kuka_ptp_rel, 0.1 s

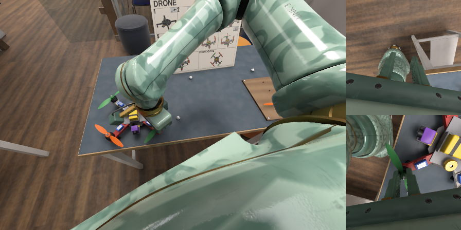R joints 113 22 -105 132 119 -88 28, 319 -59 72, -1 0 -100, 97 25 -1, 14. L joints 82 87 -64 124 134 -120 -54, 374 403 122, 0 0 -100, 75 -67 0, 33. Torso joints 277. Base. Head -29 60. Camera 149 -32 435, 44 -24 -87, -48 -88 0

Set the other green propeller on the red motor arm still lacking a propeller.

R: PTP_REL {A1 -0.02, A2 0.01, A3 0.00, A4 -0.08, A5 0.11, A6 -0.02, A7 -0.08}
R: GRIP(27.4)
